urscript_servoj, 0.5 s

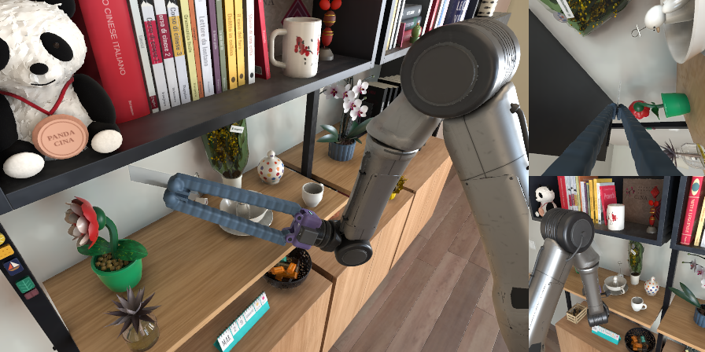R joints 2 29 143 -48 -109 -65, 697 270 217, 60 69 41, 2 50 -87, 0. Torso joints 130. Camera 223 504 586, 59 -59 -55, -71 -71 0
servoj([0.0277, 0.5075, 2.4976, -0.8409, -1.9021, -1.1405])
rq_move(255)
set_torso([0.130])

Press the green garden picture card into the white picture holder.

servoj([-0.3076, 0.4845, 2.5097, -0.1472, -1.9431, -0.9487])
